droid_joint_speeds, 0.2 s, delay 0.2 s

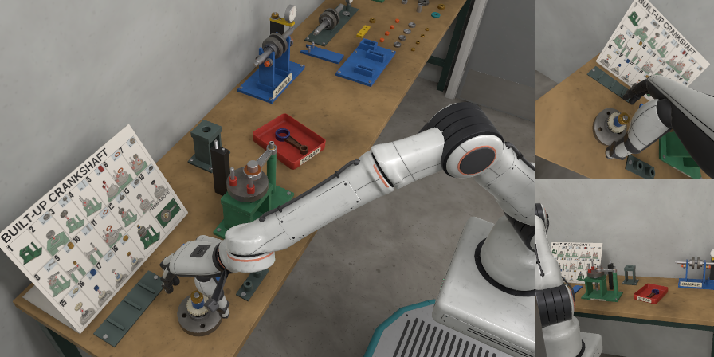R joints -40 38 86 -55 40 64, 665 414 87, 0 0 -100, 100 -1 0, 122, tips 21 -5 177, 33 139 178, 9 139 178, -14 57 94, -30 56 84. Torso joints 485. Base. Camera 234 864 1111, 33 -60 -73, -87 -49 0

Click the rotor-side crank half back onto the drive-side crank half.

[0.01, 0.20, -0.01, -0.14, -0.16, 0.27, 0.25, 0.001, 0.093, 0.007, 0.000, -0.046, 0.004, 0.000, -0.044, -0.002, -0.002, 0.007, -0.025, 0.003, 0.009, -0.025, 0.000, 0.000, 0.000, 0.00]
